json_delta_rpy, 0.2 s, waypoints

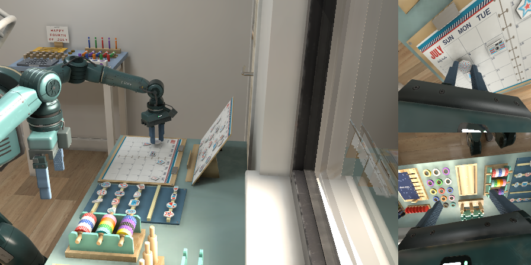R 316 -284 295, 0 0 -100, 0 100 0, 110. L 504 510 18, 0 1 -100, -80 -61 0, 29. Base. Camera 576 -1168 795, 5 91 -41, 100 -5 2

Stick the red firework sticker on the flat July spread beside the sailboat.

{"right": {"position": {"x": -0.3, "y": 0.0, "z": 0.1}}, "left": {"position": {"x": -1.1, "y": 0.6, "z": -11.3}, "rotation": {"roll": -0.1, "pitch": -0.1, "yaw": -0.1}, "grip": 0.22}, "base": {"forward": -0.4, "left": 0.2, "turn_left": 0.0}}
